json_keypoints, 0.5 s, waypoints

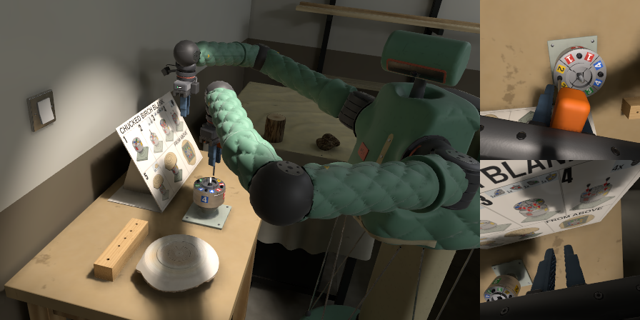R 706 -358 241, 0 0 -100, -43 -90 0, 14. L 631 -97 182, 0 0 -100, 69 73 0, 19. Camera 823 977 739, -22 -87 -45, -98 20 10
{"right": {"points": [706.6, -358.0, 361.2, 713.5, -343.0, 241.1, 698.9, -373.6, 241.2]}, "left": {"points": [630.9, -96.5, 301.6, 644.5, -82.5, 181.6, 617.8, -110.7, 181.6]}}

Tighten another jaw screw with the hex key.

{"right": {"points": [707.1, -358.4, 360.8, 714.0, -343.3, 240.7, 699.4, -374.0, 240.9]}, "left": {"points": [631.3, -95.9, 306.7, 627.8, -86.4, 186.7, 634.6, -105.2, 186.7]}}
